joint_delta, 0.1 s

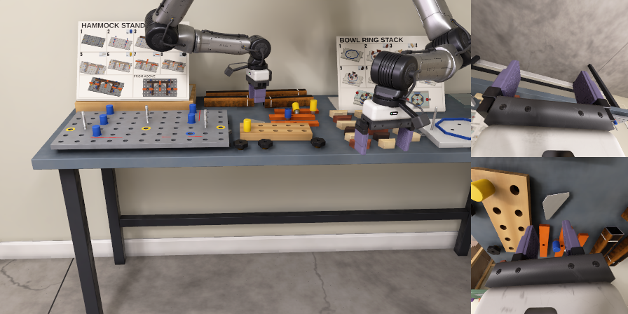R joints -33 32 -87 114 -32 -82 -4, -170 -88 106, 0 0 -100, -99 -10 0, 43. L joints 35 17 -61 94 38 -97 59, 446 50 180, 0 0 -100, 0 -100 0, 94. Torso joints 612. Base. Camera 1278 -462 593, -88 18 -44, 20 98 0

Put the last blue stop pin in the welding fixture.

R499417492445495474490500 B500500500
